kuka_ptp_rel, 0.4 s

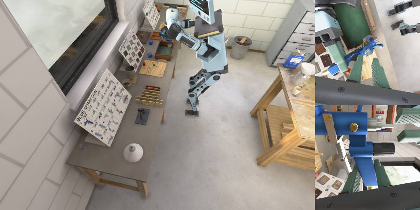R joints 72 44 -52 107 140 -37 6, 491 -48 1098, 8 99 6, -25 -3 97, 28. L joints 137 4 -86 88 112 -96 -41, 415 -54 1152, 4 0 -100, -81 59 -3, 20. Torso joints 439. Base. Camera 255 1608 2079, 10 -60 -79, -98 -18 1

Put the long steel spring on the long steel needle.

R: PTP_REL {A1 0.06, A2 0.03, A3 0.02, A4 0.04, A5 0.01, A6 0.00, A7 0.04}
R: GRIP(0.2)
L: PTP_REL {A1 2.34, A2 9.31, A3 -0.42, A4 3.23, A5 2.63, A6 -2.37, A7 3.62}
